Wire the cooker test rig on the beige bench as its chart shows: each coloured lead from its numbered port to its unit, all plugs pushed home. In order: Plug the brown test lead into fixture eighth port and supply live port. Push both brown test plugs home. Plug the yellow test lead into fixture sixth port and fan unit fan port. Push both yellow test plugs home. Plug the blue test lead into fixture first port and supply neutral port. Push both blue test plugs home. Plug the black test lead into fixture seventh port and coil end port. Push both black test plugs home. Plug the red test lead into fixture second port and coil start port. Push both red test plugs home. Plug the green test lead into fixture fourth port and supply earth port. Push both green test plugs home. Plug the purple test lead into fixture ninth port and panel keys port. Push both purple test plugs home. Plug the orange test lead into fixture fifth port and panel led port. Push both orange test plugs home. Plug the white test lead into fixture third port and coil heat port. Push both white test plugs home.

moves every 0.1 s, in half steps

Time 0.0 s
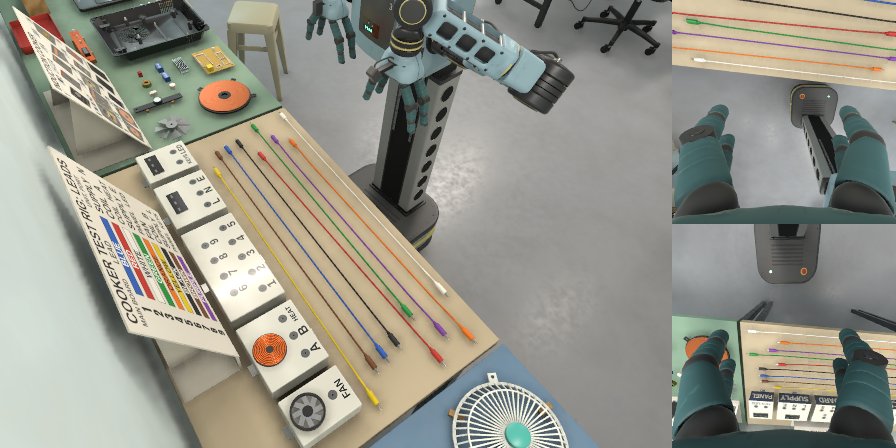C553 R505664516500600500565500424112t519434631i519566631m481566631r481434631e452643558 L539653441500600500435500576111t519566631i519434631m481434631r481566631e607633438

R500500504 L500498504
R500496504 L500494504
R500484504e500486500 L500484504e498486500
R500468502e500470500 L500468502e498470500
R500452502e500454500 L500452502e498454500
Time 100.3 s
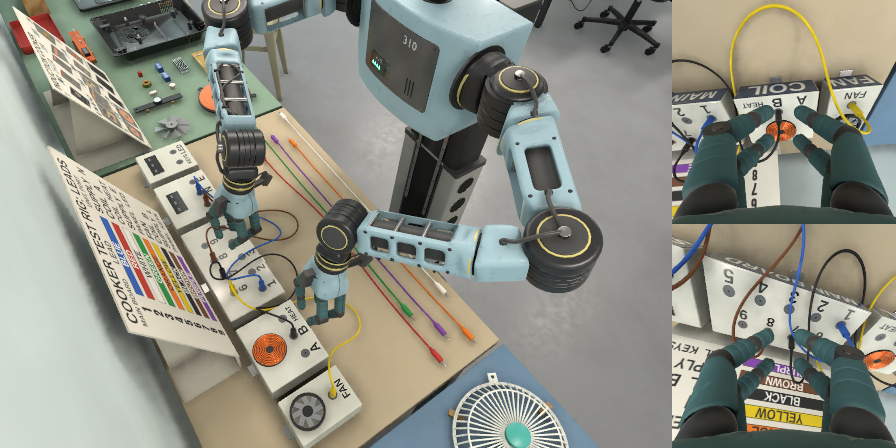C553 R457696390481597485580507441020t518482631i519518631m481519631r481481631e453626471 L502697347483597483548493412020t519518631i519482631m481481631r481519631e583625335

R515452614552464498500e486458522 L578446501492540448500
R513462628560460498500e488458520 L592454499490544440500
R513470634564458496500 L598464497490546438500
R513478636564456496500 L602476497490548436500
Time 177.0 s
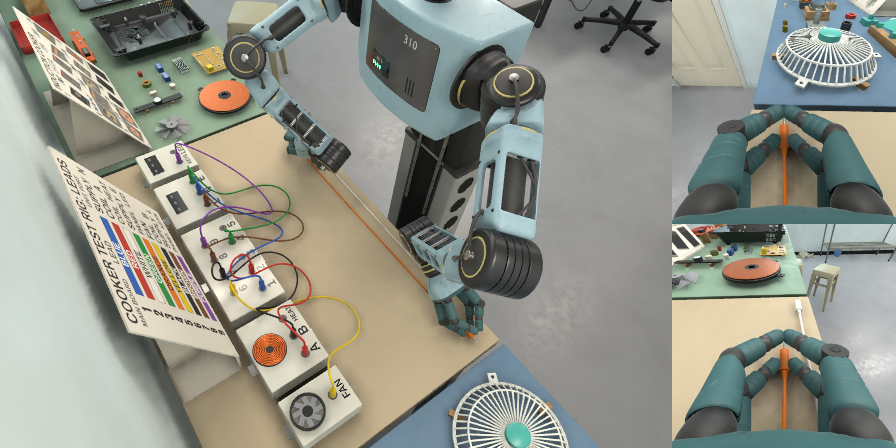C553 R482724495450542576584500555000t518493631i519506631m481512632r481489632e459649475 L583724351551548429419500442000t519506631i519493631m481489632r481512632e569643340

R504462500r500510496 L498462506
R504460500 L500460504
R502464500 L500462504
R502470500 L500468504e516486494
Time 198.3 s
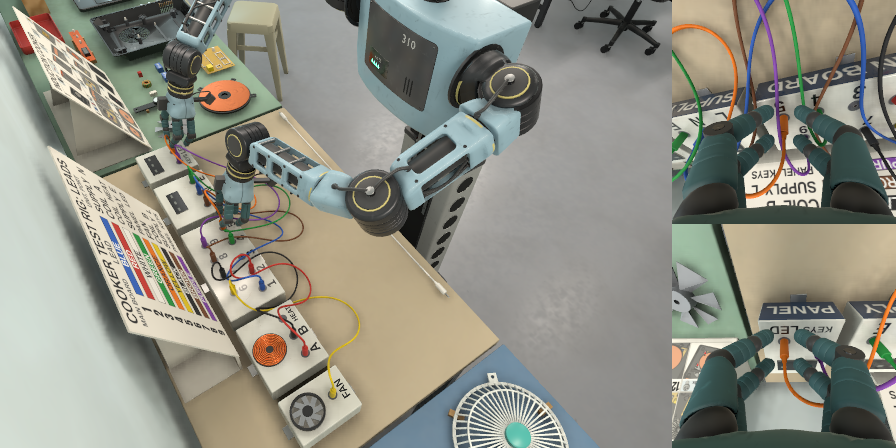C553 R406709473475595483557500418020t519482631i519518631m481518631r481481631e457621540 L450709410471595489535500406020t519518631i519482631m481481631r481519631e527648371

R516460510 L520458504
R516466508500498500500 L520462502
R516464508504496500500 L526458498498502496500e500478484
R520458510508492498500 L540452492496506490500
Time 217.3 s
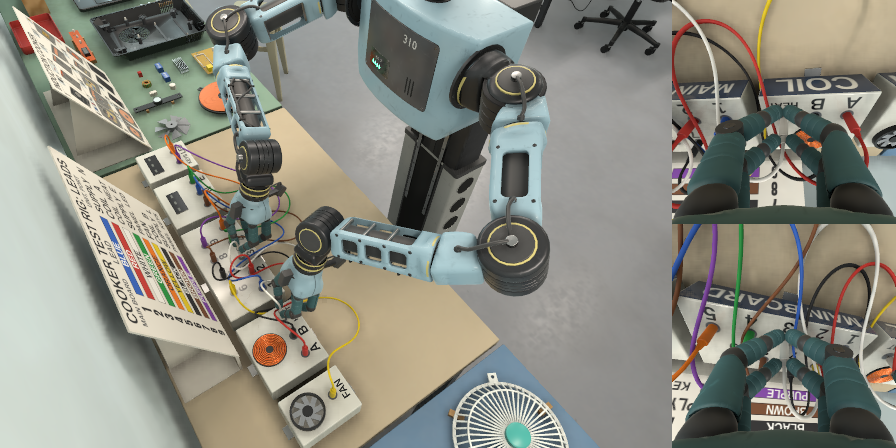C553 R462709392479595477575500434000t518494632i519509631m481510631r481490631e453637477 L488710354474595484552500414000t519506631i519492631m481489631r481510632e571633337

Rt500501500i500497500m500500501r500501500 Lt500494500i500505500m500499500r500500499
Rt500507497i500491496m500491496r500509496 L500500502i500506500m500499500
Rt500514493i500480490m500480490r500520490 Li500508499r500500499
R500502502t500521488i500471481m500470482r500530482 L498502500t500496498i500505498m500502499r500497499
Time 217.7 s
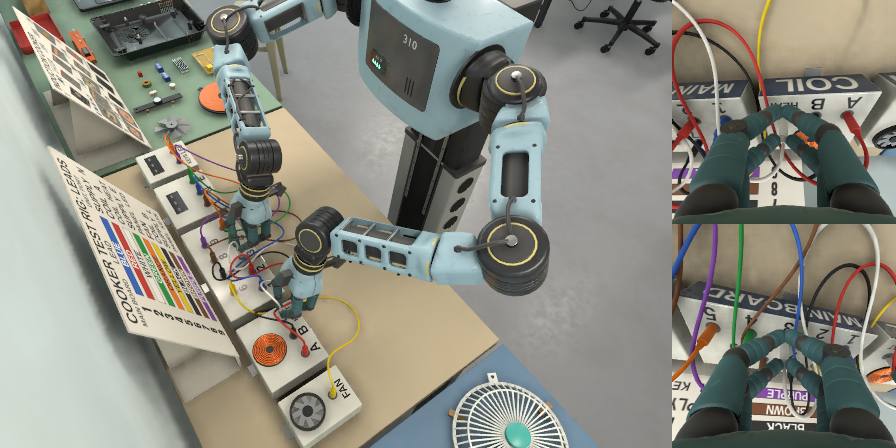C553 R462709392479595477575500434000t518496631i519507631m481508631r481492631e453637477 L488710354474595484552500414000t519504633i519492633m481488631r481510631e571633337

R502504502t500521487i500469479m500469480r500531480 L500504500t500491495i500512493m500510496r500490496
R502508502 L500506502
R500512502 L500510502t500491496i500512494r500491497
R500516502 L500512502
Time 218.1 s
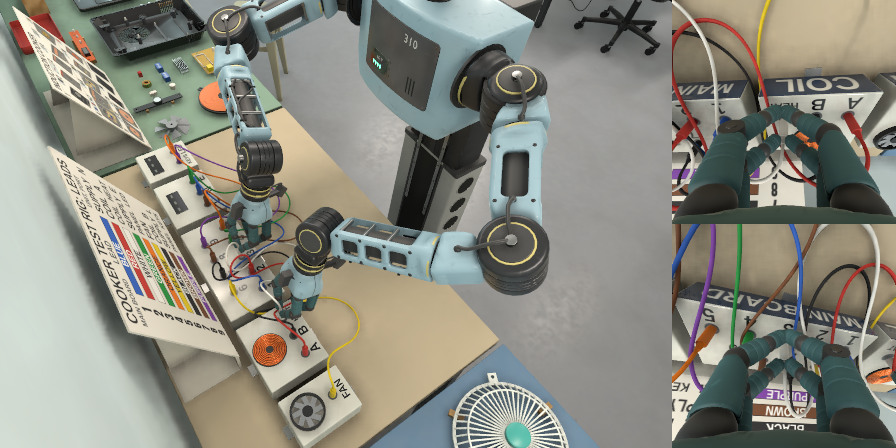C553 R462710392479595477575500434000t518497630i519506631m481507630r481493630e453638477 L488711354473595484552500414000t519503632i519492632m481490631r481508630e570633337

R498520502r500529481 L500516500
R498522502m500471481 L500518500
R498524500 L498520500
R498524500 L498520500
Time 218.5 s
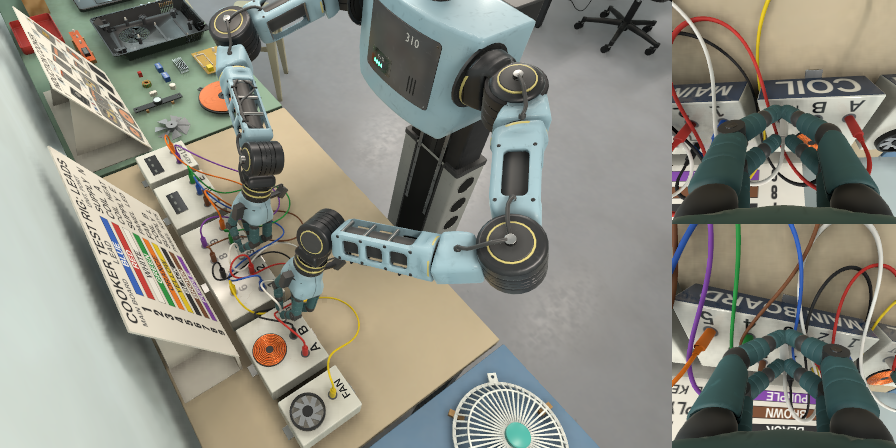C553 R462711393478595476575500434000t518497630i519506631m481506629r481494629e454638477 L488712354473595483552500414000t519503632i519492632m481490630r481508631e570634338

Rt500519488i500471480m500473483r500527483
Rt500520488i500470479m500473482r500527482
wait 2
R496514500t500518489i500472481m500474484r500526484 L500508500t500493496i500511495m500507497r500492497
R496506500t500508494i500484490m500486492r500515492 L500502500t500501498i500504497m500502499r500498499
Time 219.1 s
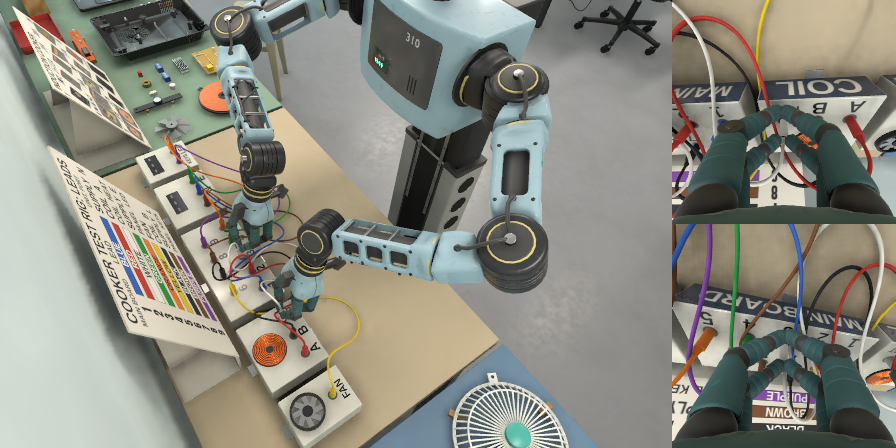C553 R462711393478594475575500434000t518497630i519507631m481506629r481494629e454639477 L488712354472595483552500415000t519503632i519492632m481490630r481508630e570634338

R496500498t500493500i500502498m500503500r500497500 L500498500t500511499i500495498m500495500r500506500
R496494498t500486501i500511501m500512502r500488502 L502494500t500515500i500490499m500492501r500509501
R496494498t500487501i500512501m500513502r500486502 Lt500512500m500492501r500510501
R498494500m500513502r500487502
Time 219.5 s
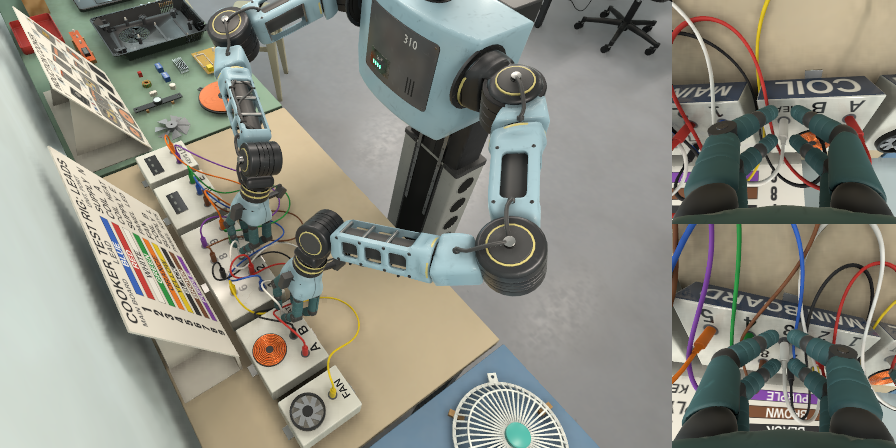C553 R461711392479595477575500434012t518485631i519513631m481514631r481486630e454638476 L488712354473595484552500414015t519516631i519485631m481484631r481516631e570634337

Rm500506501r500494501 Lr500503500
Rm500501500r500499500 Lm500499500
hold
Rm500498500r500502500
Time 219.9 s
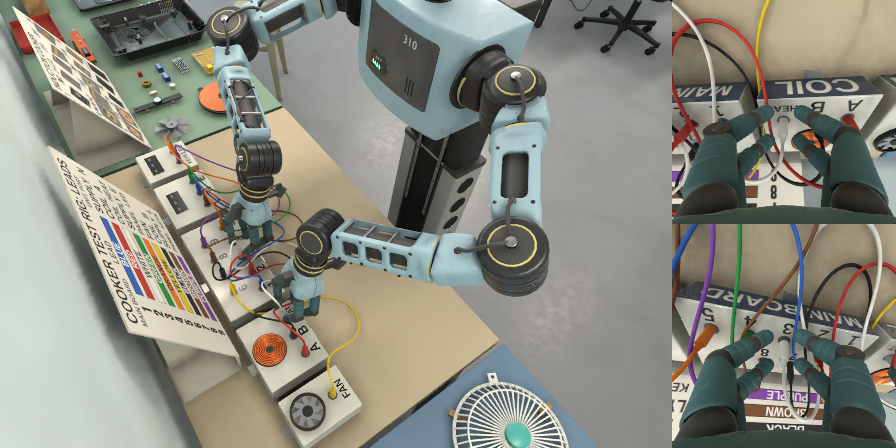C553 R462710392479595477575500434020t518482631i519518631m481520631r481480631e453638477 L489711354473595484552500414020t519518631i519482631m481482631r481518631e571633337

Rt500505500i500495500m500495500r500505500
Rm500495500r500505500
Rm500495500r500505500
Rt500505500i500495500m500495500r500505500
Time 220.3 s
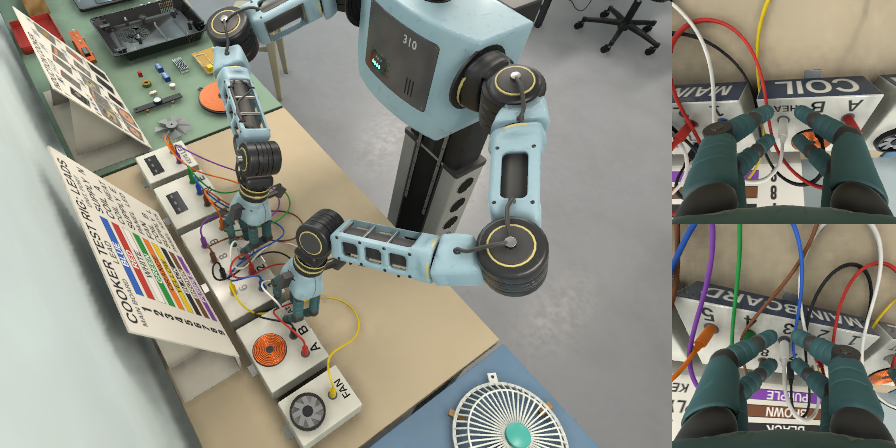C553 R461710392479595477575500434012t518486631i519514631m481515631r481485631e453638477 L489711354474595484552500414020t519518631i519482631m481482631r481518631e571633337

Rt500505500i500495500m500495500r500505500
Rt500505500i500495500m500495500r500505500
Rt500505500i500495500m500495500r500505500
Rt500505500i500495500m500495500r500505500
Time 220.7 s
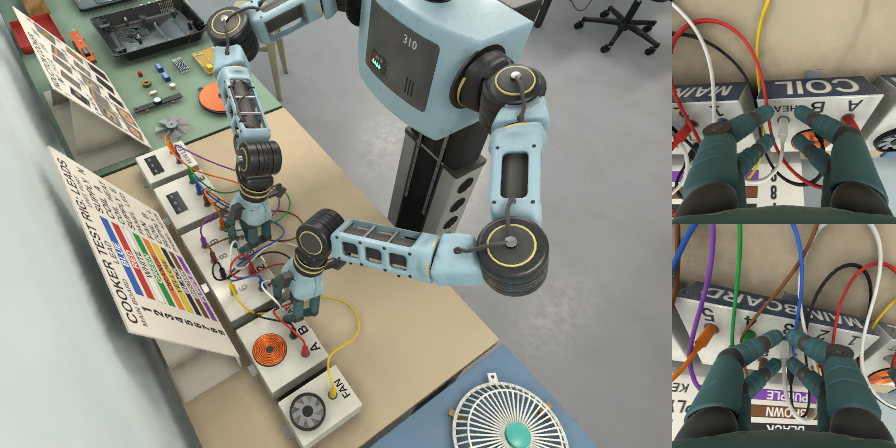C553 R461710392479595477575500434001t518492631i519509631m481510632r481490631e453638477 L489711354474595484552500414020t519518631i519482631m481482631r481518631e571633337

Ri500495500m500500499r500500499
R500500502t500506497i500491496m500489495r500511495
R500502500t500514493i500479488m500476488r500524488
R500504500t500521487i500469478m500466479r500534479 L500498502
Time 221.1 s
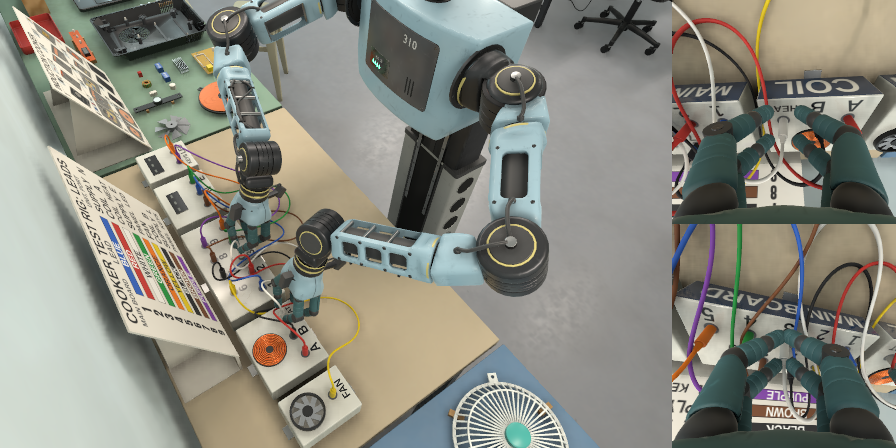C553 R461710392479595477575500434000t518495631i519506631m481508631r481492631e453638477 L489711354474595484552500414020t519518631i519482631m481482631r481518631e571633337

R500506502t500522486i500467476m500465476r500535476e500496496
R500510502
R500512502m500465476r500535476
R500516502
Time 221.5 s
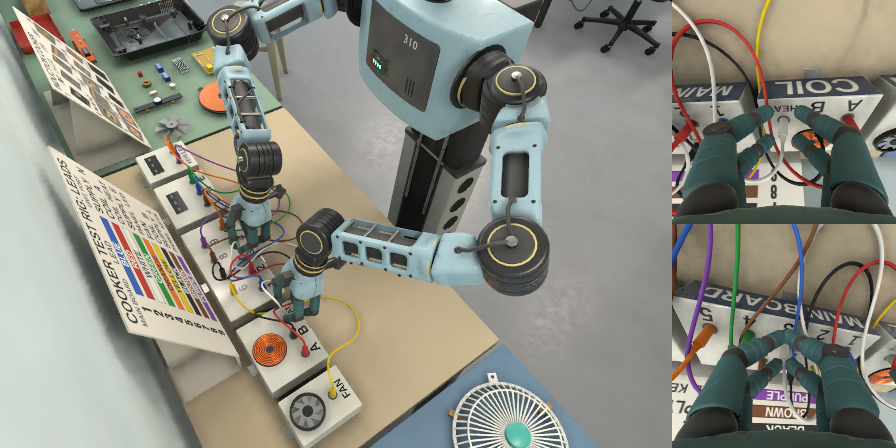C553 R461711392479595476575500434000t518496630i519506631m481508631r481492631e453637476 L489711354474595484552500414020t519518631i519482631m481482631r481518631e571634337

R500520502
R500520504
R500518502
hold
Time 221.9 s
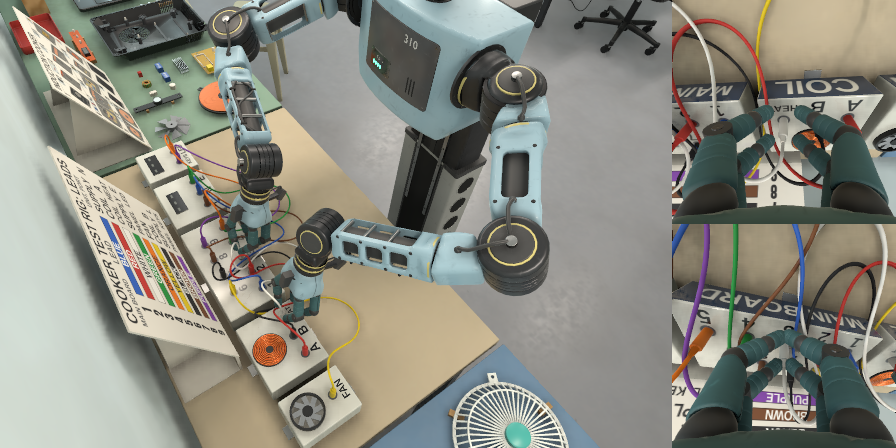C553 R461712392479595476575500434000t518496630i519506631m481508631r481492631e454638476 L489711354473595484552500414020t519518631i519482631m481482631r481518631e571634337

R500516502
R500516500
R500516498
R496514500
R494514504
R496514506
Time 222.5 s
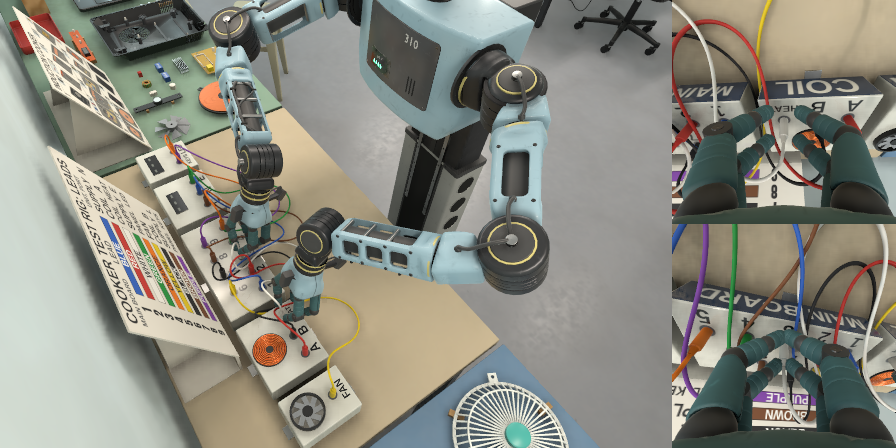C553 R461712392478595476575500434000t518496630i519506631m481508631r481492631e454638476 L489711354473595484552500414020t519518631i519482631m481482631r481518631e570634337

R500514510
R502516506
R502516504
R502514502
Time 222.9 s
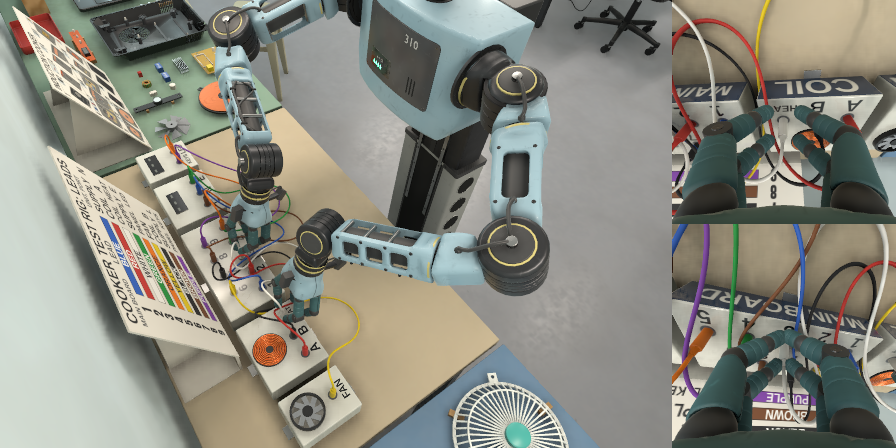C553 R461712392478595476575500434000t518496630i519506631m481508631r481492631e454638476 L489711354473595484552500414020t519518631i519482631m481482631r481518631e570634337

hold
hold
R500510502i500468477r500534476
R500506502t501513492i500477485m500475485r500525485
R500502502t500498499i500496496m500494496r500506496
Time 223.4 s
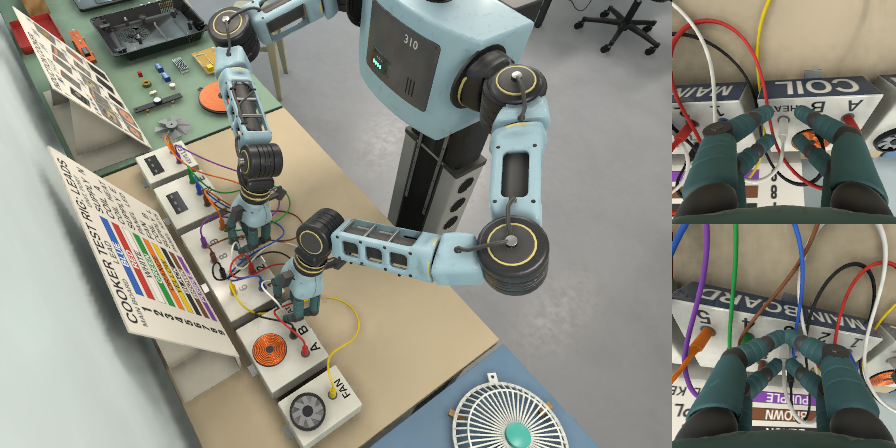C553 R461712392479595476575500434000t518495630i519506631m481508631r481492631e454638476 L489711354474595484552500414020t519518631i519482631m481482631r481518631e570634337

R500498504t500487501i500511500m500509500r500492500
Rt500487501i500513501m500511500r500490500
Rm500511501r500489501
R502496502m500507501r500494501
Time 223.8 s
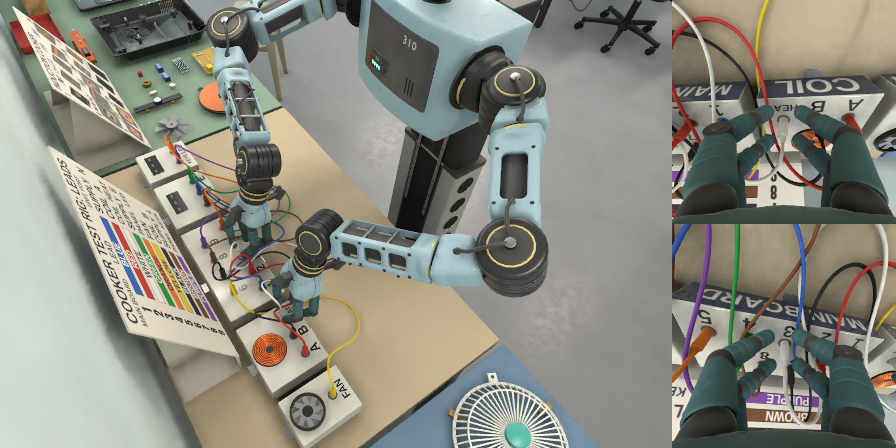C553 R461712392479595477575500434018t518482631i519517631m481518631r481482631e454638476 L488711354474595484552500414020t519518631i519482631m481482631r481518631e571634337

Rm500502500r500498500
hold
Rm500499500
R502498502t500494500i500507500m500506500r500494500 Lt500506500i500494500m500494500r500506500
R502492504t500493500r500493500 L502492504t500507500i500493500m500493500r500507500e498490498
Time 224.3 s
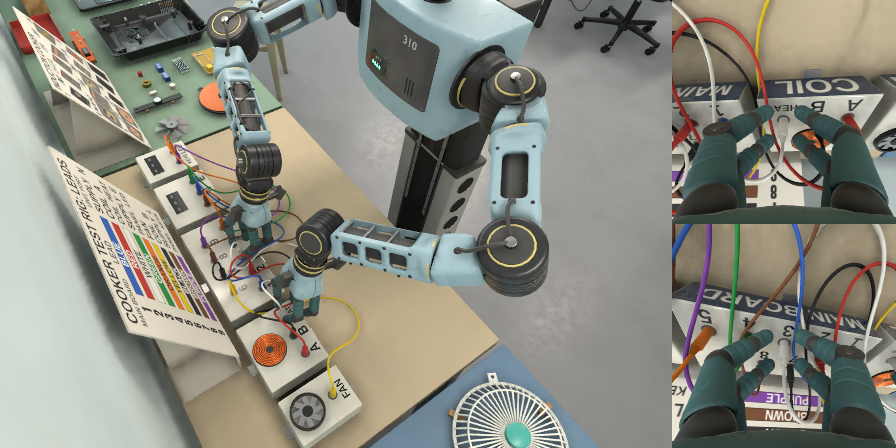C553 R461712392479595477575500434023t518481631i519519631m481520631r481481631e454638476 L489711354474595484552500414022t519519631i519481631m481481631r481519631e571634337

R504484506i500506500 L504484506
R508470512m500503500 L510470508t500503500
R512460516 L516460512
R512450518 L516458510
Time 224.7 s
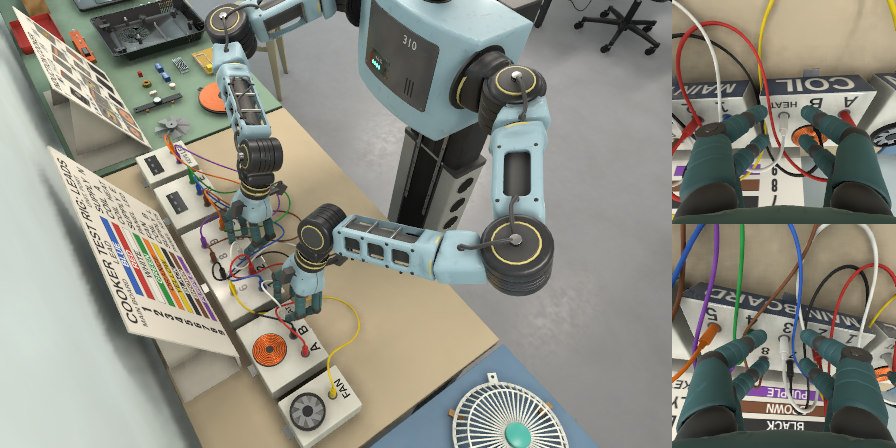C553 R462708393479595477575500434034t518475631i519525631m481525631r481475631e453636477 L490708355473595484552500414034t519525631i519475631m481475631r481525631e572631337

R510442520 L514460510
R502422536500504500500 L512452508
R494404560500510500500 L514440506500498500500
R485398594500514500500e471444582 L520426508500496500500
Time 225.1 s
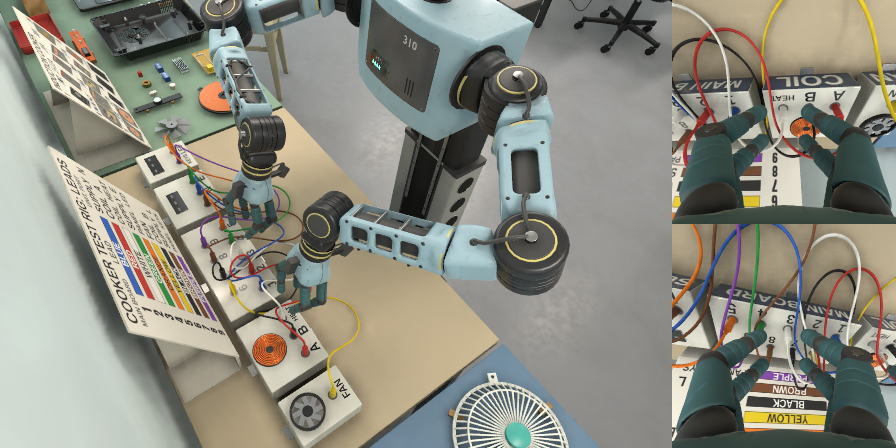C553 R463697398479595477574500432034t518475631i519525631m481525631r481475631e450631482 L492700356473595484552500415034t519525631i519475631m481475631r481525631e575629336

R473406624502516500500 L528420508
R461424646502518500500 L538418506500496498500
R453444658502518498500 L548422502500494498500
R447462662502520498500 L558434498
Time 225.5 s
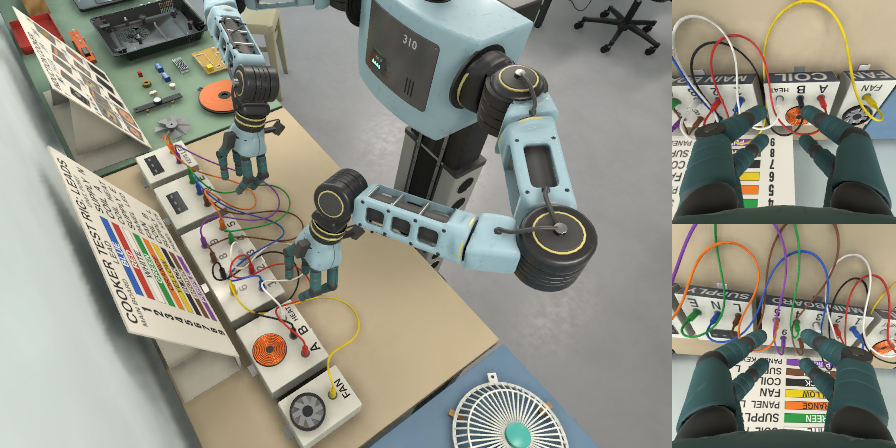C553 R457683418477595478567500426034t518475631i519525631m481525631r481475631e446624503 L497688356474595483554500416034t519525631i519475631m481475631r481525631e581624335

R445476662502520498500 L568446493500494500500
R447488652502518500500 L572462489
R453494636502516500500 L570476487500496498500
R463498608502512500500 L556488488
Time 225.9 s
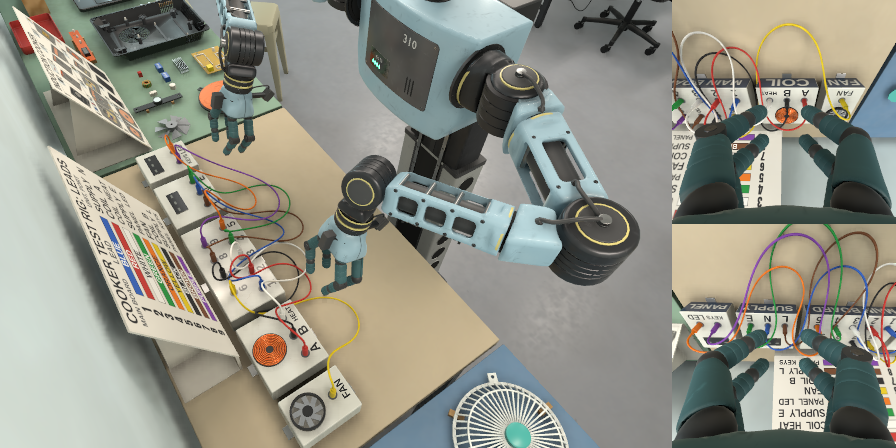C553 R449680442475595480560499420034t518475631i519525631m481525631r481475631e451622529 L508680355474595483556500417034t519525631i519475631m481475631r481525631e593622336

R473500578 L542498490500498498500
R482502546
hold
R498500510502502500500
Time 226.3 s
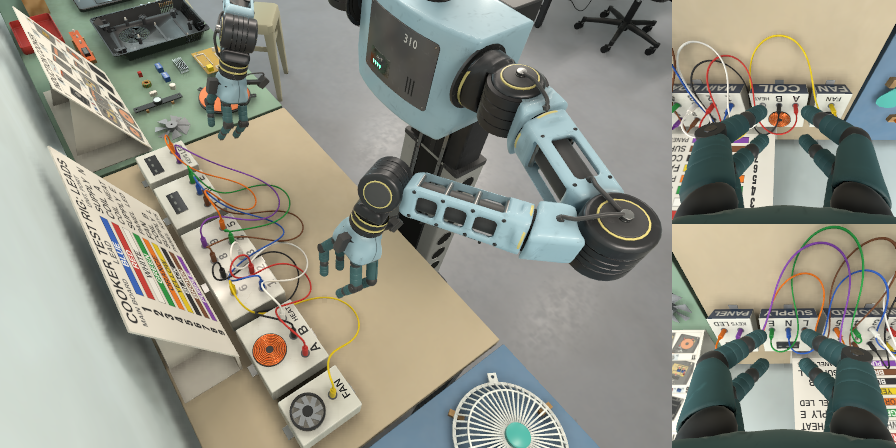C553 R445680452475595482557499418034t518475631i519525631m481525631r481475631e456622538 L513680354475595482557500418034t519525631i519475631m481475631r481525631e598621338

hold
L504498502
hold
hold
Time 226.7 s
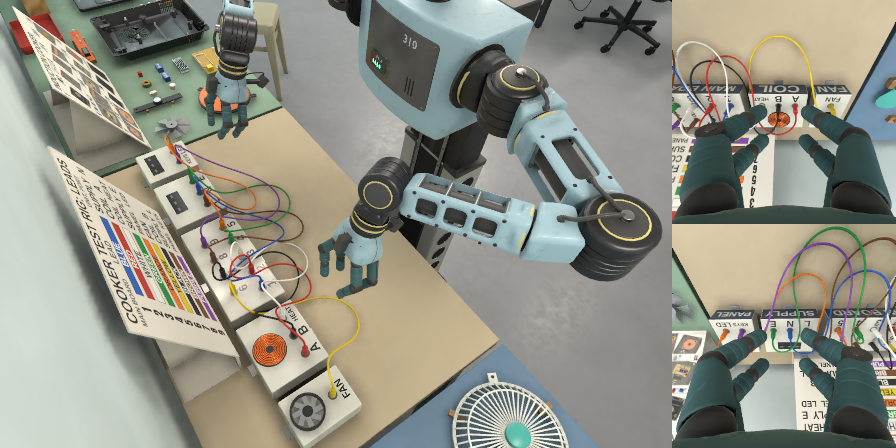C553 R445680453475595482557500418034t518475631i519525631m481525631r481475631e456622539 L513680354475595482557500418034t519525631i519475631m481475631r481525631e598621338

R502500500
hold
hold
hold
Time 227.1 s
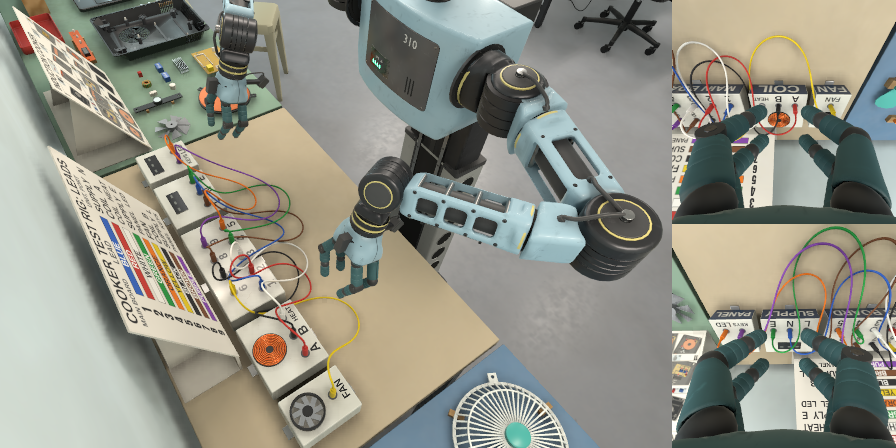C553 R445680452475595482557500418034t518475631i519525631m481525631r481475631e456622538 L513680354475595482557500418034t519525631i519475631m481475631r481525631e598621338

hold
hold
hold
hold
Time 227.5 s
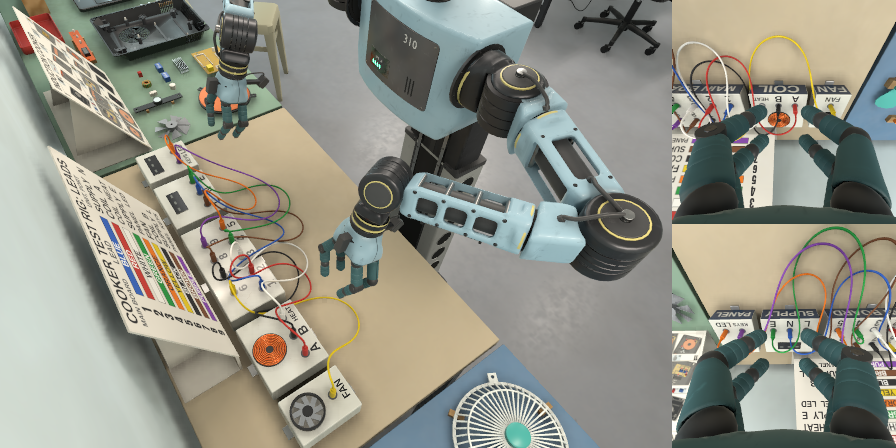C553 R445680452475595482557500418034t518475631i519525631m481525631r481475631e456622538 L513680354475595482557500418034t519525631i519475631m481475631r481525631e598621338

hold
hold
hold
hold
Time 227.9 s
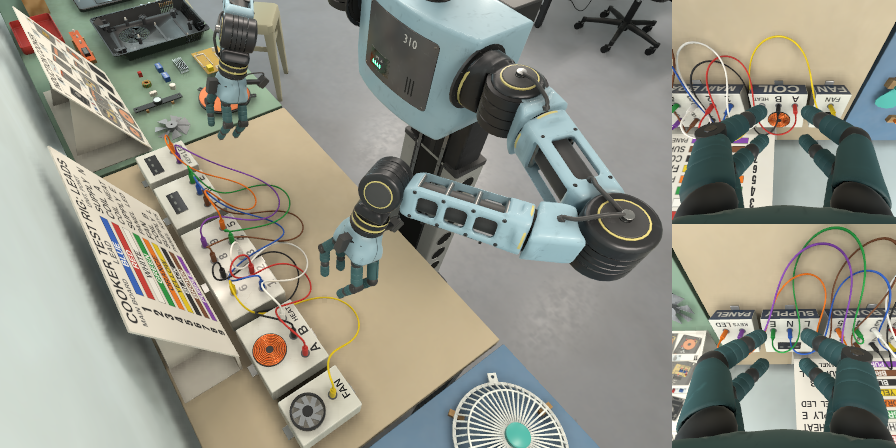C553 R445680452475595482557500418034t518475631i519525631m481525631r481475631e456622538 L513680354475595482557500418034t519525631i519475631m481475631r481525631e598621338

done
